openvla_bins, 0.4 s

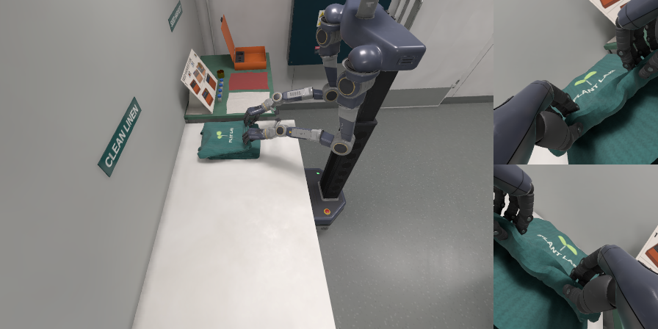R 11 -253 1408, -39 69 61, -89 -10 -45, 1, tips 23 42 123, 22 61 126, 4 55 125, -12 51 120, -28 54 110. L 12 -143 1321, -38 45 81, 89 42 19, 2, tips 14 -43 122, 21 -60 126, 5 -61 125, -13 -58 120, -28 -57 109. Base. Camera 1030, -5 -62 -78

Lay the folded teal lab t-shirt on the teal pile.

142 133 135 128 124 133 0 128 128 128 128 128 128 128 128 128 128 128 128 128 128 128 143 134 135 128 123 131 0 128 128 128 128 128 128 128 128 128 128 128 128 128 128 128 128 128 128
